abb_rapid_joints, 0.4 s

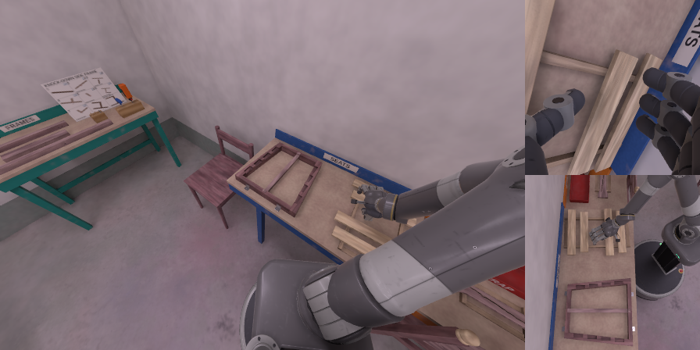R joints 64 28 23 136 -24 -19 -4, 488 -295 122, 58 -16 -80, 80 -8 59, 61, tips 0 -43 175, 30 41 178, 0 41 178, -30 41 178. Torso joints 770. Base. Camera 16 163 853, 63 5 -77, 8 -100 0
MoveAbsJ [64.3,28.2,22.9,135.6,-24.3,-18.5,-4.2], vmax, fine, tool0;
g_MoveTo 60.7;
Set_thumb [0.0,-43.1,175.3];
Set_index [30.3,40.7,177.9];
Set_middle [0.0,40.9,177.7];
Set_ring [-30.3,40.9,177.7];
Set_torso [769.6];
Set_base [0.0,0.0,0.0];

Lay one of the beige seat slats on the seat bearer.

MoveAbsJ [79.8,29.0,33.0,130.7,-35.3,7.4,-3.9], vmax, fine, tool0;
g_MoveTo 61.2;
Set_thumb [0.0,-43.5,175.2];
Set_index [30.3,40.7,177.8];
Set_middle [0.0,40.7,177.6];
Set_ring [-30.3,40.7,177.6];
Set_base [0.1,0.0,0.0];
